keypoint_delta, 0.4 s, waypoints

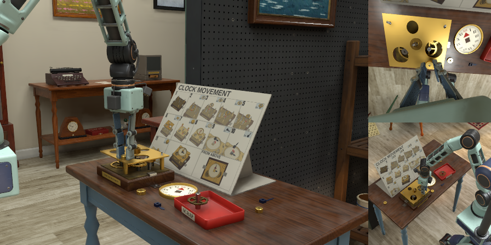R -166 295 1078, 1 100 1, 85 0 -53, 23. Base. Camera 395, 0 19 98, 100 -1 0

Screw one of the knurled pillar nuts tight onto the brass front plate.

R502500501527500515469500485 B500500500
